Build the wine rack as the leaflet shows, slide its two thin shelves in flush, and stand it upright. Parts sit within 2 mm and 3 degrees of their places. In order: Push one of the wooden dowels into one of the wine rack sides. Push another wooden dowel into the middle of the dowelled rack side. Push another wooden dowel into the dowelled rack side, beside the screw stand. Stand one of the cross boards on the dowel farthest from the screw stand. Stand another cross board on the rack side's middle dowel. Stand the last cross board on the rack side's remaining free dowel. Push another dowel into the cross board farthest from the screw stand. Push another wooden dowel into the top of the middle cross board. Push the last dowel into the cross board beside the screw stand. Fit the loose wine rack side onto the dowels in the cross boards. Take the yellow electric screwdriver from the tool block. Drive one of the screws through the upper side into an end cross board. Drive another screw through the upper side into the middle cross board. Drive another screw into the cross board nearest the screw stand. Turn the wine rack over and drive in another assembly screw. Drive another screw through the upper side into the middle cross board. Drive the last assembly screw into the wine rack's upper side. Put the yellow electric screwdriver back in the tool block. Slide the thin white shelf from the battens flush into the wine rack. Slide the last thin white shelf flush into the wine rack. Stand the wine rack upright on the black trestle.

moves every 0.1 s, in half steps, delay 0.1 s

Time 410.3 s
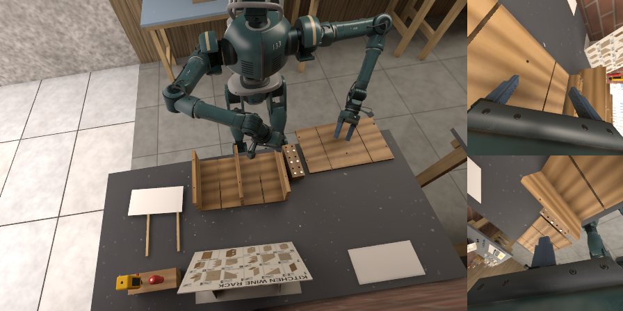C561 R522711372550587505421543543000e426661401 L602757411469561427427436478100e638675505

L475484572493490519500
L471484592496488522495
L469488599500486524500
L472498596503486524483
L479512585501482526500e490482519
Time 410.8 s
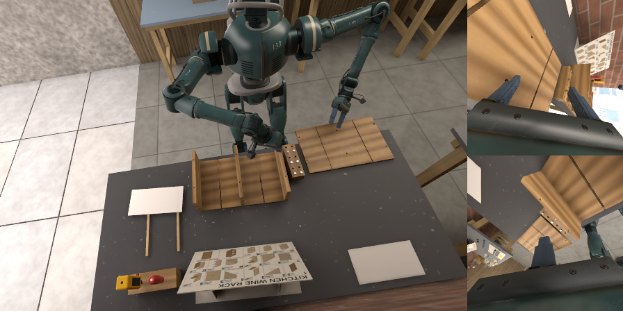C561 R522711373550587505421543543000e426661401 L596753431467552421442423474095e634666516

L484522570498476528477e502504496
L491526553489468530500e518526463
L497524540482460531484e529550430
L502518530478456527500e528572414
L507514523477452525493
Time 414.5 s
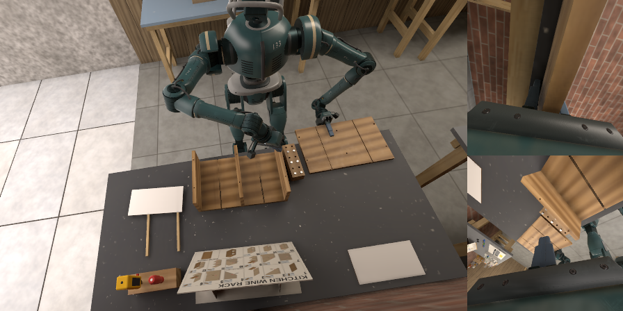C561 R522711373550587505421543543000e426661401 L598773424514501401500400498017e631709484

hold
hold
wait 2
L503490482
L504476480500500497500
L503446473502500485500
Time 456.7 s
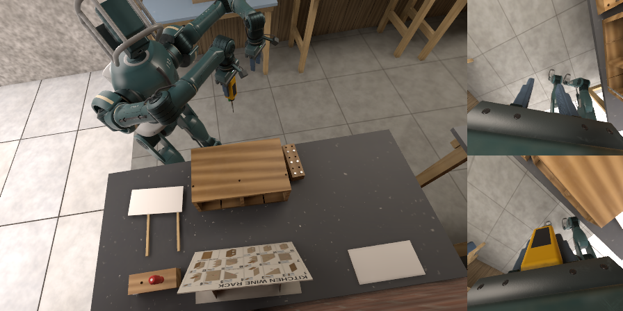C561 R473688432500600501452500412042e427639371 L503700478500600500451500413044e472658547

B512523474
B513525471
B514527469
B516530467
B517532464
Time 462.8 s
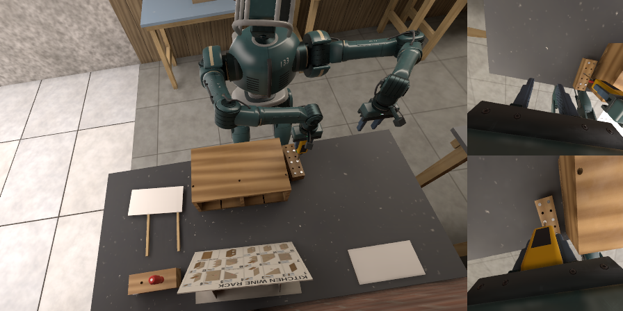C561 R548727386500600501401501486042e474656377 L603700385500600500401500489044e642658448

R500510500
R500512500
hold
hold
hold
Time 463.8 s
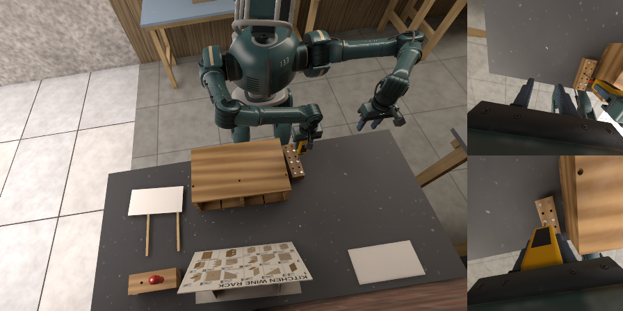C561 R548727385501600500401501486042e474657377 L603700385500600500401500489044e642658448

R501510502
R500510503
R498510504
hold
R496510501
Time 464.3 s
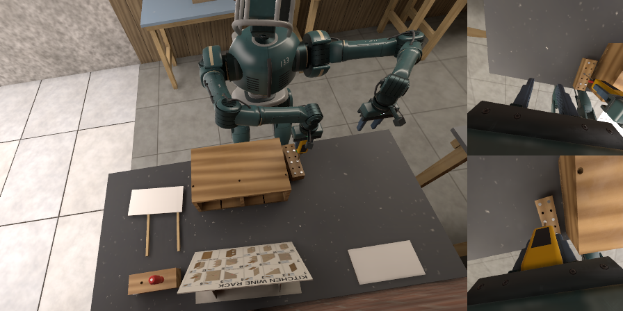C561 R548727386500600500401500486042e474656377 L603699385500600500401500489044e642658448

hold
R496510498
R499510496
hold
R502510499
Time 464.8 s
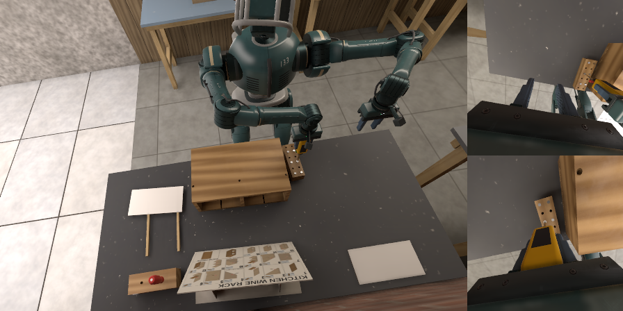C561 R548728385501600501401501486042e474656377 L603699385500600500401500489044e642658448

hold
hold
R498510501
hold
hold
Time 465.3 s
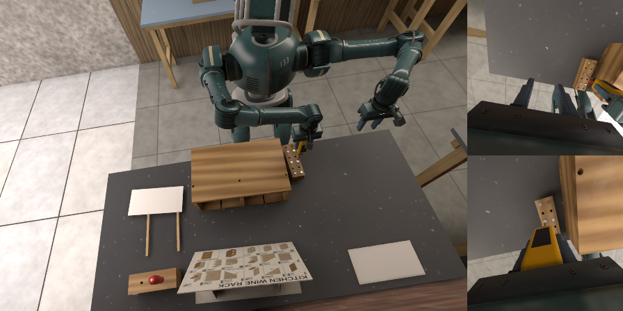C561 R548728385501600501401501486042e474657377 L603699385500600500401500489044e642658448

hold
hold
hold
R498486501
R498464501
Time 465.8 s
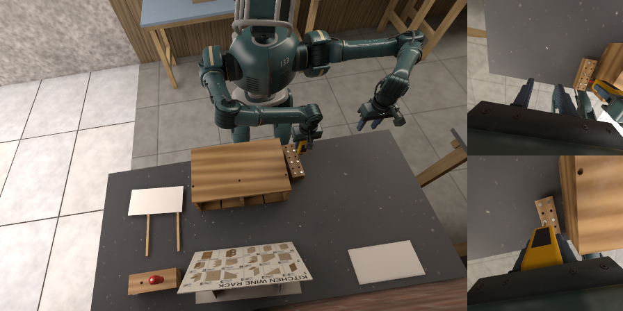C561 R548727386501600500401501486042e474657377 L603699385500600500401500489044e642658448

R501444502
R500440500
R500440500
R500446500
R500464500
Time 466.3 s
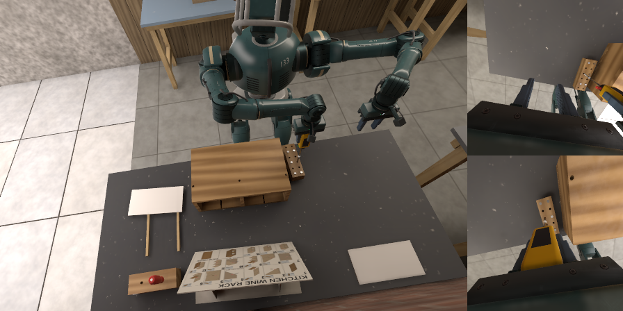C561 R548714386500600501401500486042e473651378 L603699385500600500401500489044e641658448

hold
hold
hold
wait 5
R500500500
hold
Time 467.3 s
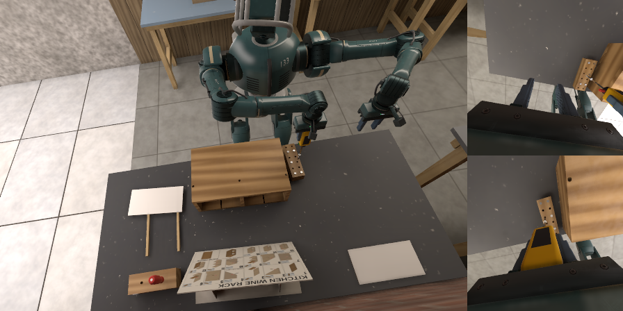C561 R548711386500600501401500486042e472649379 L603700385500600500401500489044e641658448

hold
hold
R489476499
R476452494
R460426487
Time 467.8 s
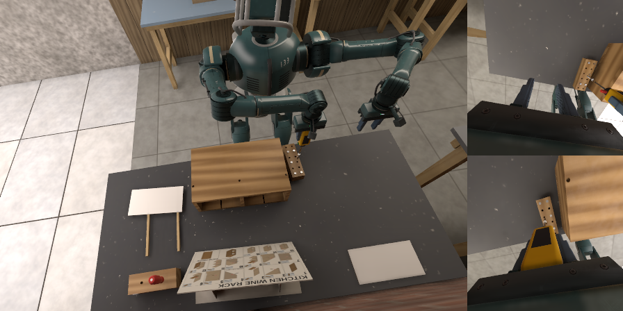C561 R547709385500600501401500486042e472648379 L603700385500600500401500489044e642658448

R449412484
R440406483
R436410482
R425424478
R411444474
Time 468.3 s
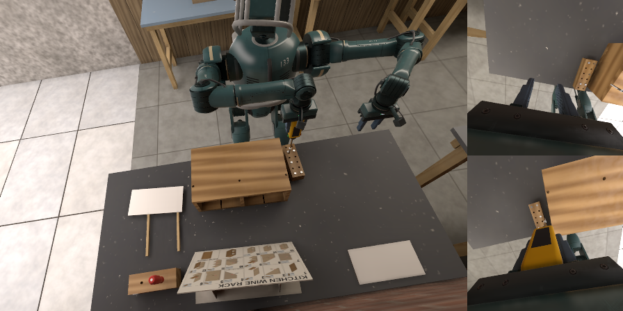C561 R532687381500600500401500486042e458639381 L603700385500600500401500489044e642658448

R400468471
R394486468
R394500468
R393506466
R393506466
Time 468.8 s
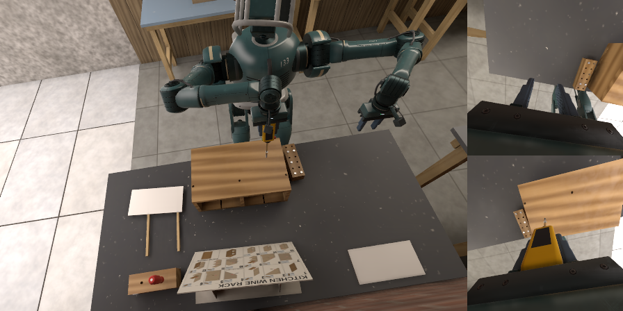C561 R506682372500600500401500486042e434640383 L603700385500600500401500489044e641658448

R392506467e412522530
R394506468e418522534
R394504468e423526536
R394506468e429526538
R394506468
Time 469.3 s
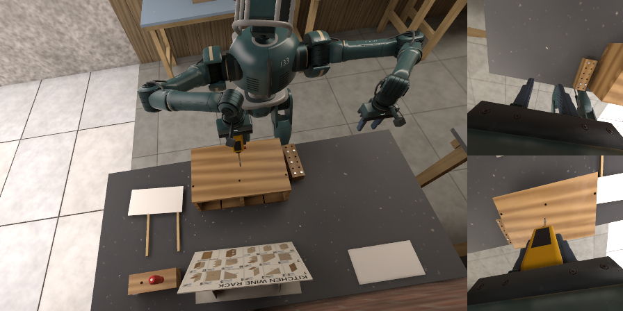C561 R478684363500600500401500486042e412647390 L603699385500600500401500489044e642658448

R394504468
R392504467
R393506466
R394506468498500501500
R394504468
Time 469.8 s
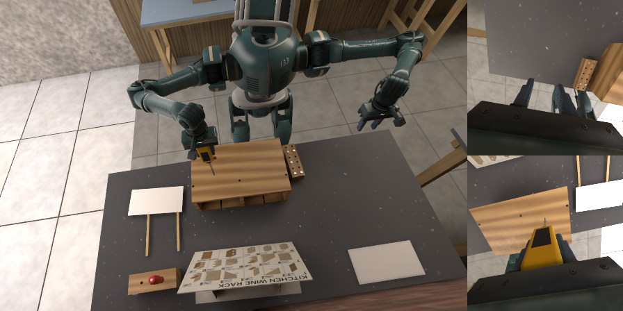C561 R450686355500600500401500486042e397654401 L603700385500600500401500489044e642658448

R397506468
R419514475
R447520485
R478514493
R495504497
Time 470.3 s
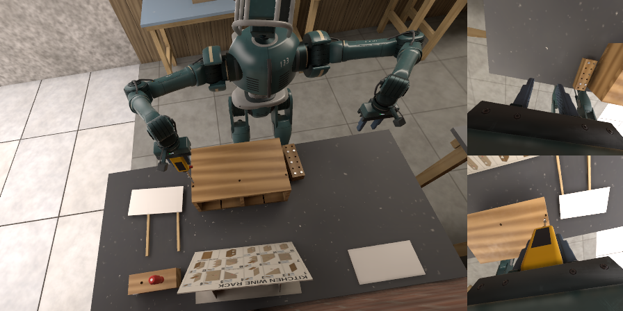C561 R430689349500600500401500486042e390659407 L603700385500600500401500489044e642658448

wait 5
R501496502
hold
hold
hold
R501500492
R501502483e506490495
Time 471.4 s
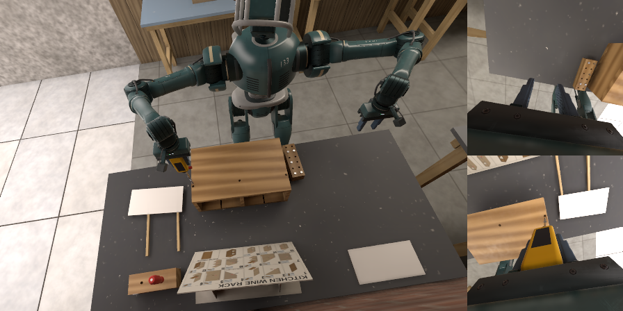C561 R430690348500600500401500486042e390660408 L603700385500600500401500489044e641658448

R501506486
R500504494
R498508501
R498510501
R500514500
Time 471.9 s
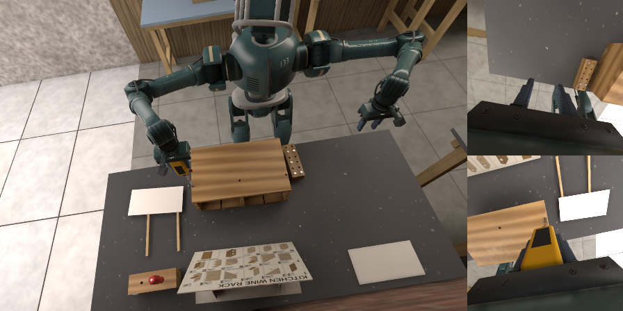C561 R430692346500600500401500486042e391659407 L603700385500600500401500489044e642658448

R500514500
R500514500
R500514500
R501514502
R501510502
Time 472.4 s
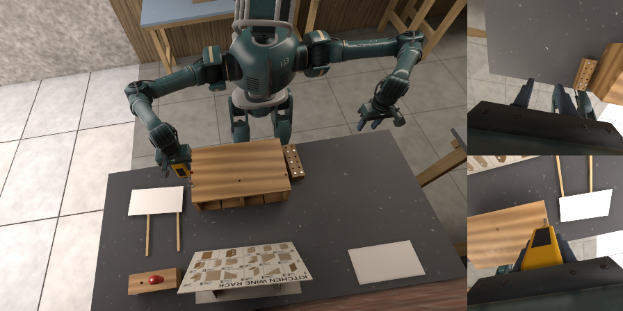C561 R430696346500600500401500486042e390660407 L603700385500600500401500489044e642658448

R500508500
hold
hold
hold
hold
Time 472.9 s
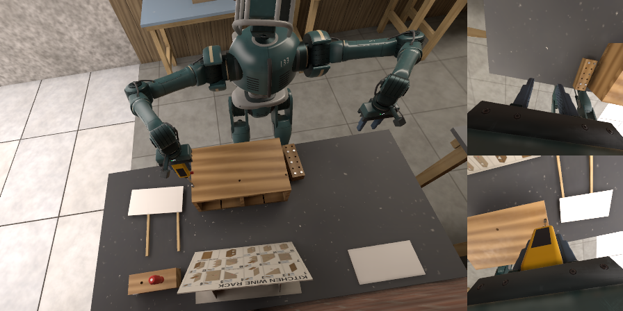C561 R430696346500600499401500486042e390661407 L603700385500600500401500489044e642658448

R500512500
R500518500
R498524501
R497528500
R499530498
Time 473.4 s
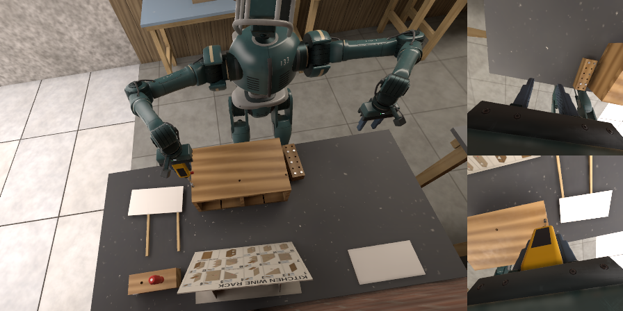C561 R430696346499600499401499485042e390661407 L603699385500600500401500489044e642658448

R499532498
R499534498
hold
R497534497
R497534497503502497500
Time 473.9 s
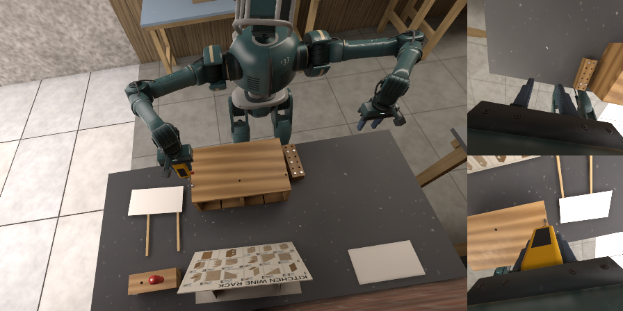C561 R430697346499600499401498485042e390661407 L603700385500600500401500489044e642658448

hold
R499532498
R499534498
hold
R497534497
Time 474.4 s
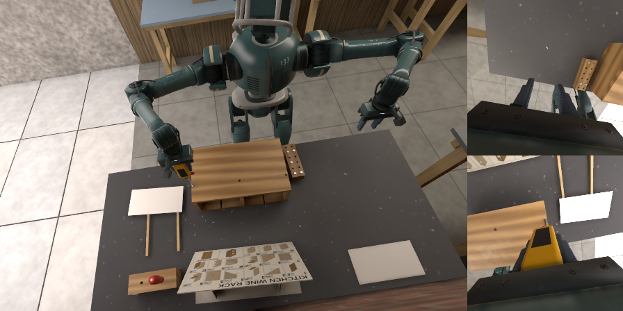C561 R430698346499600499401498484042e390662407 L603700385500600500401500489044e642658448

R497534497
hold
R499534498
hold
R499534498
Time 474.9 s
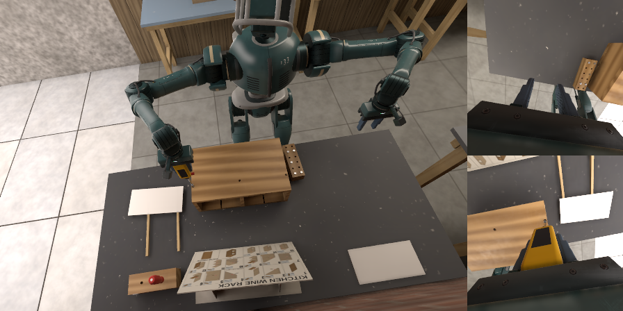C561 R430699346499600499401498484042e390662407 L603699385500600500401500489044e642658448

R497534497
R497534497
hold
R497534497
R497534500
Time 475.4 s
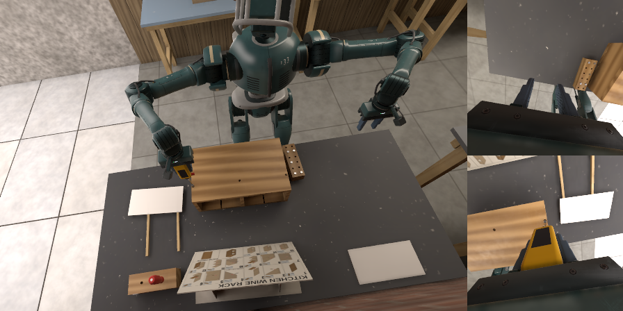C561 R430700346499600499401498483042e390662407 L603699385500600500401500489044e642658448

R497534500
hold
R497534497
R497534497
R497534497
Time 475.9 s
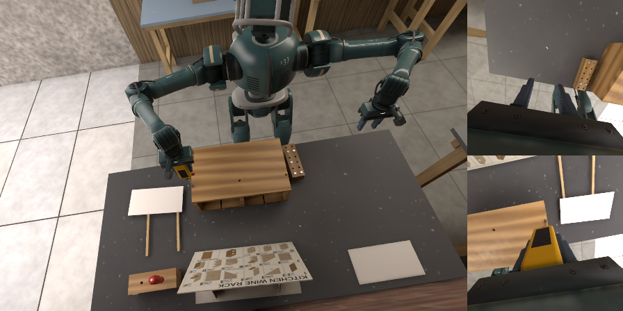C561 R430700346499600499401499483042e389662408 L603699385500600500401500489044e642658448

R497534497
R499534498
R499534498
R497534497
R496534498
